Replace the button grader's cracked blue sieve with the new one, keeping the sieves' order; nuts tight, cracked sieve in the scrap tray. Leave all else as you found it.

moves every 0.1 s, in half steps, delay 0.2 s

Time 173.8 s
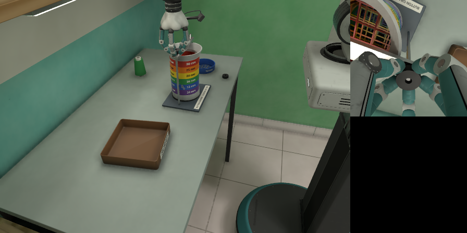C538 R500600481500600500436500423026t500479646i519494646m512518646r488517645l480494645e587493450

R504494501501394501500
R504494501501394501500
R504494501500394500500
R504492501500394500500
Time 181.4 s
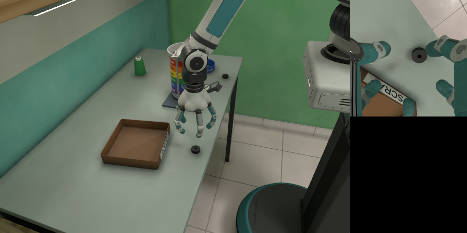C538 R514640417500600500457500410085t500449647i548484647m530540647r471541646l452484647e576499425

R498426558500536500500t500489500i512496500m507509500r493509500l489497500
R498428558500536500500t500489500i512496500m507509500r493510500l489497500
R497428557501536499500t500489500i511497500m507510500r493510500l489496500
R497428557501536499500t500489500i511497500m507510500r493510500l489496500
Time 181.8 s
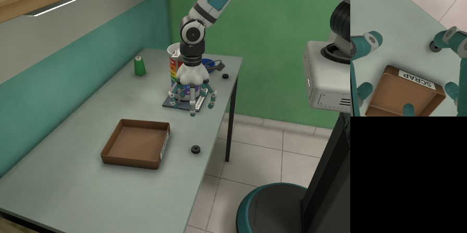C538 R513625430499600500434499425113t500435647i561480647m538552647r462552647l439480647e586491431

R498428558500536500500t500489500i511497500m506509500r493509500l489496500
R501428558500536500500t500489500i511496500m506509500r494509500l489496500
R500430559500536500500t500491500i511496499m506509499r494509499l489497499
R499436564500536500500t500493500i509497499m506508499r495508499l491497499
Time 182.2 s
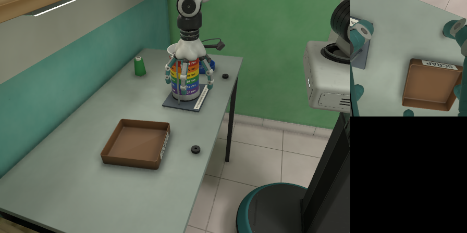C538 R512609442500600500416500446142t500421647i575476647m546564647r454564647l425476647e594487436

R497452571500534500500t500494500r496505500
R496468578500534500500
R495484585501536499500
R497492589501536499500
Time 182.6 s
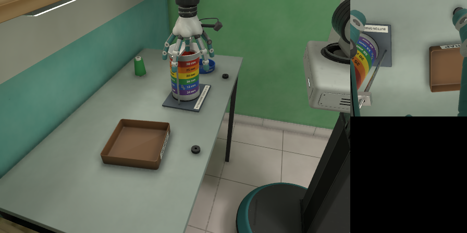C538 R511596459499600500403499474158t500410647i586472646m553573646r447574646l414472646e599485441

R497498589500536500500
R498498591500536500500
R497500592501536501500
R497498592501534501500
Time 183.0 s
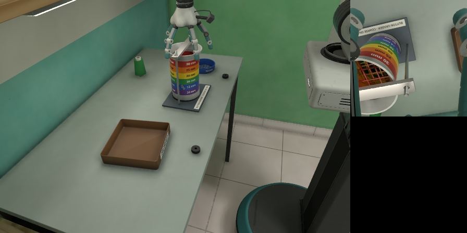C538 R510596476500600499400500498158t500409647i586472646m553573646r447573647l414472646e597486446

R497500589500534500500
R498500582500532500500
R497498562501524501500
R500498541501516501500
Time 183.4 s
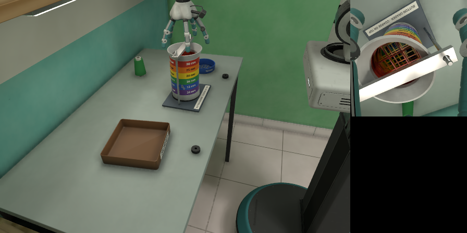C538 R509596496500600499403500525158t500409647i586472646m553573646r447573647l414472646e593490454

R502498518503508500500
R503498506
R501498499500500500500
hold
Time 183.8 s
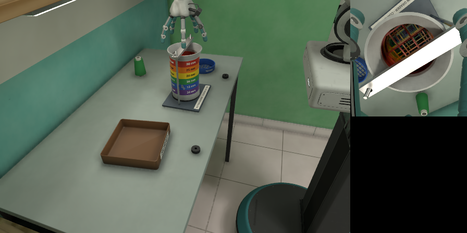C538 R509596504500600500406500535158t500409647i586472646m553573646r447573647l414472646e591493458

hold
Ri504499498l496499498
Ri512496494l486496493
Ri520493488l478493487
Ri517494489
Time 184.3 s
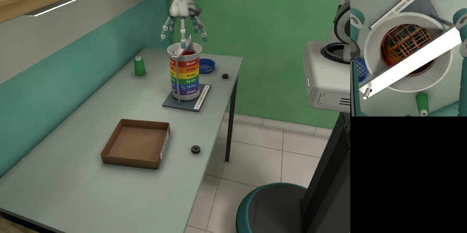C538 R508596503500600500406500535158t500409647i587472646m553573646r447573647l414472646e590493458

Ri512496491l488496491
Ri509497493l492497494
hold
Ri504499497l497499497
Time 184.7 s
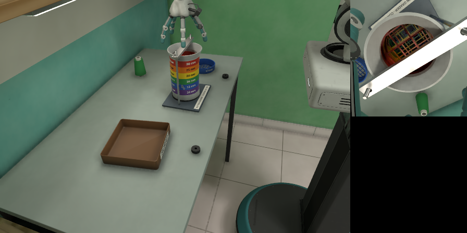C538 R508596503500600500406500535158t500409647i606465635m553573646r447573647l393465634e590493458

R503500500
R503514500
R503530500
R503544500
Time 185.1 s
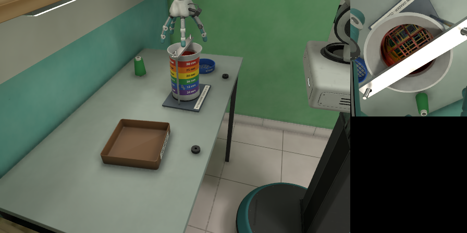C538 R509597503500600500406500535158t500410647i613463629m553573646r447573647l388463629e590493458

R503550500
R503544500
R504532501
R504516501
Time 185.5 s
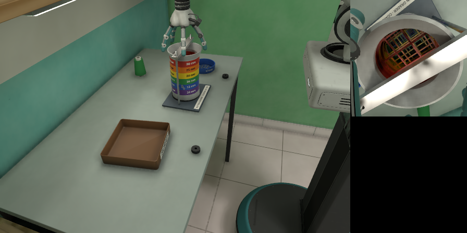C538 R508607503500600500406500535158t500410647i613463629m553573646r447573647l388463629e587496460

hold
R503498500
hold
Rt500502500m498498500r502498500
Rt500506500m496495500r504495500
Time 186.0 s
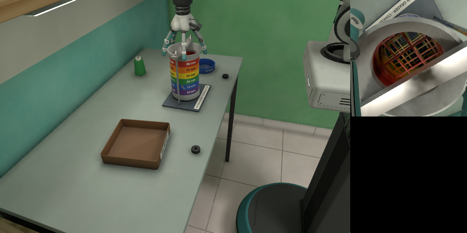C538 R509610503500600500406500535158t500412647i613463629m551571647r449571647l388463629e586496460

Rt500509500m495493500r505493500
Rt500510500m494492500r505492500
Rt500509500m494492500r506492500
Rt500498500m494492500r506492500
Rt500495500m500499500r501499500
Rt500506502i499500501m497495502r502498501l501500501
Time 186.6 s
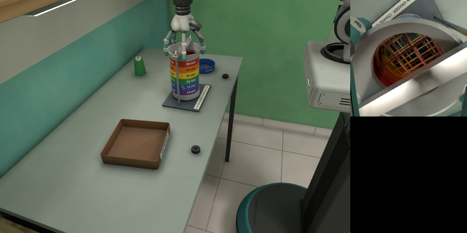C538 R509610503500600500406500534141t500420647i613463629m546564646r455562647l388463629e586496460

Rt500518503i496501504m494492502r505494502l503501503
Rt500523503i493502506m490486502r509488502l506502505
Rt500520502i493502506m490485502r509487502l506502505
Rt500521501i494502505m489482501r510485501l506502505
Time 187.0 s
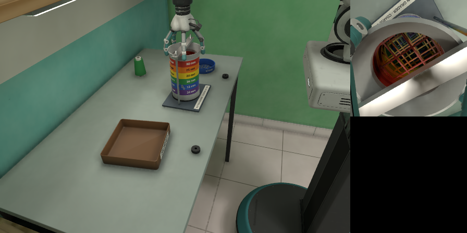C538 R509610503500600500406500534140t500420647i611464631m545563647r455561647l389464631e586496460

Ri494502505l506502505
Ri494502504l506502504
Rr509486501l506502504
Ri497501502l506502504
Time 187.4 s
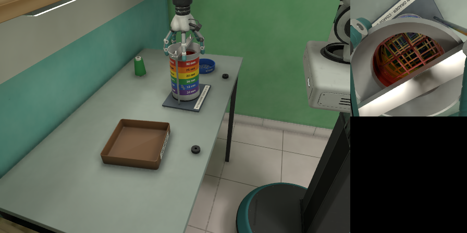C538 R509610503500600500406500534137t500420647i602467639m545562646r456560647l398466637e586496460

Ri495502503m490483502l506502504
R503492500l507502504
R503482500m491483502l507502504
R503472500i497501502r508486502l506502503
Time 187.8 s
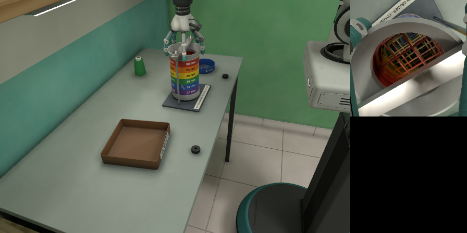C538 R509610503500600500406500535137t500420647i597468642m545561646r456560647l404468641e586496460

R503470500
R503468500
R503468500
R511468497
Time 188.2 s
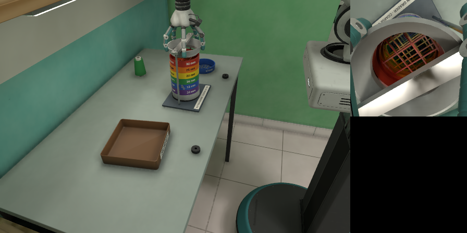C538 R509604503500600500406500535137t500421646i593470644m545561646r456560647l410471645e588494459

R525472493
R545482487
R563496479
R571504473
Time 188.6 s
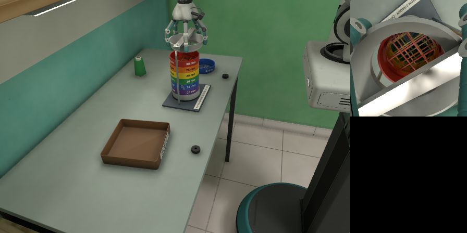C538 R514599501500600500406500534137t500421646i593470644m545561646r456560647l411471645e594490456

R572508469
R558510461
R535510450
R509508437
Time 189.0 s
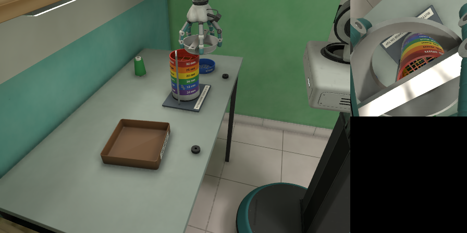C538 R527600495500600500406500535137t500421646i593470644m545561646r456560647l411471645e601485452

R490508428
R480508422
R475510420
R477512422i501500499m492482501r508486501
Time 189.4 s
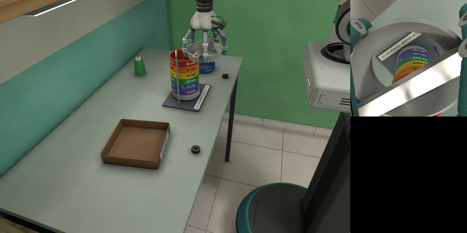C538 R526603479500600500406500535137t500421646i593470644m545561646r456560647l411471645e604483446

R477516422
R475520423
R477524425i498500501m491483502
R478526426
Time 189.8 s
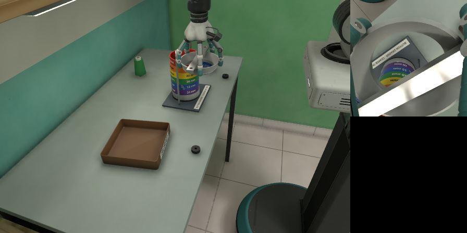C538 R521606464500600500406500535136t500420646i594470643m545560646r456559647l411471645e601484443

R478526426
R478526426
R477526427
R477526427
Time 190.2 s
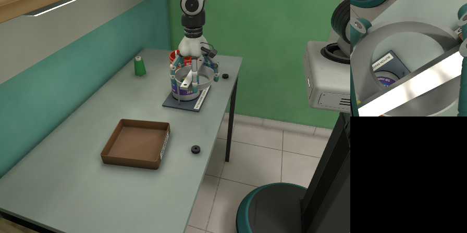C538 R515613447500600500406500535136t500420646i592470644m545560646r456559647l411471645e595486438

R478526426
R477526425
R478526426
R477526427
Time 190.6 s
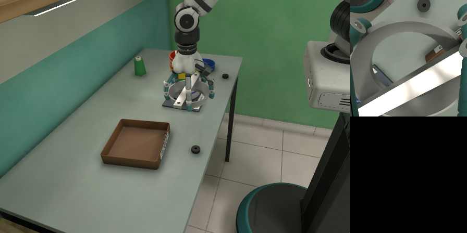C538 R508620428500600500406500535136t500420646i591470644m545560646r456559647l411471645e586491431

R477526427
R477526427
R478526426
R477526425
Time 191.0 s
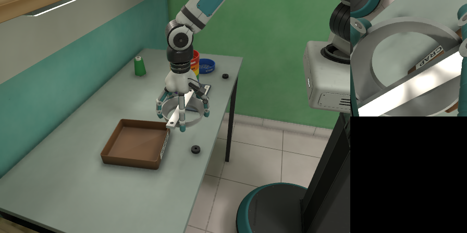C538 R503626414500600500406500535136t500420646i591470644m545560646r456559647l411471645e581495426

R477524425
R477524427
R477526427
R478526426t501520503m492483502r506487502
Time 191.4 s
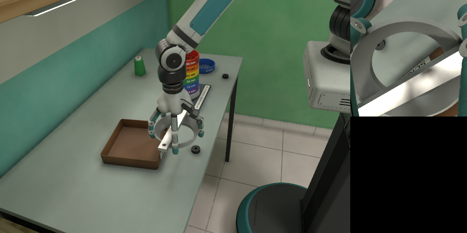C538 R497633395500600500406500535136t500420646i591470644m545560646r456559647l411471645e572505416

R478526426
R478526426
R477526427
R477524430
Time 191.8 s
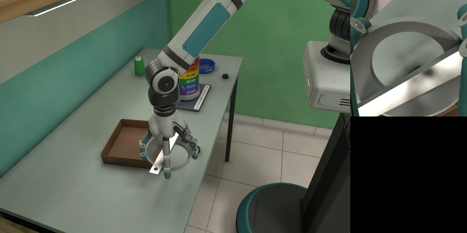C538 R491640378500600500406500535137t500420647i591470644m545560646r456559647l411471645e567515407

R479526434
R485534448
R493546469
R498554485
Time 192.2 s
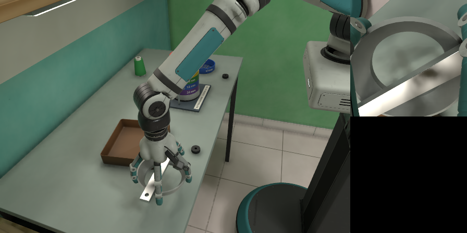C538 R486647364500600500406500535137t500420647i591470644m545560646r456559647l411471645e563526400

R500556497
R501548501
R503534503
R504518501
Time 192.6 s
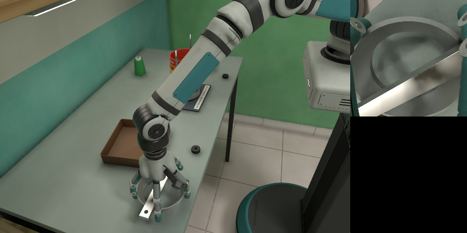C538 R485659362500600500406500535137t500420647i591470644m545560646r456559647l411471645e559535397

R503508503
R501500501
hold
hold
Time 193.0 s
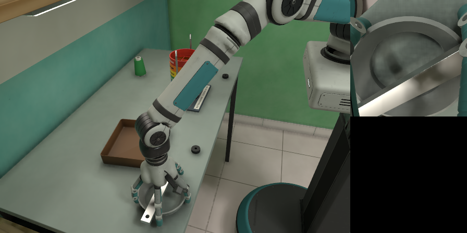C538 R485662362500600500406500535137t500420647i591470644m545560646r456559647l411471645e559537397

R503502503
R503504503
hold
hold
R501496501
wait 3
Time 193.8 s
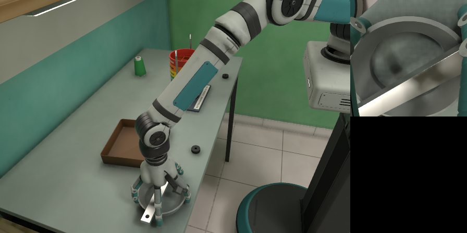C538 R485662362500600500406500535136t500420647i591470644m545560646r456559647l411471645e559537397

R504498501t501519502m493485502r505488501
Rt501508501m497493501r502495500
Rt500499500m500500501r500500501
Rm501500500r500500501
Rm501500500r500500501
Rt500500501r499500500
Rt500499500m501500500r499501500
Rt500494501i504499498m503504501r496505500l496499498
Rt500493500i512496493m507510500r493511499l488496493
Ri516495489m505509500r495508499l487496492
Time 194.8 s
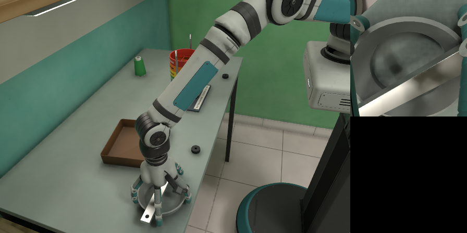C538 R485662362500600500406500535143t500417647i591470644m547563646r454561647l411471645e559537397

Ri513496490m501504500l487496492
Rt500501500i508498494r500501500l490497493
Ri506498495l491497493
Rt500502500i507498494l493498494
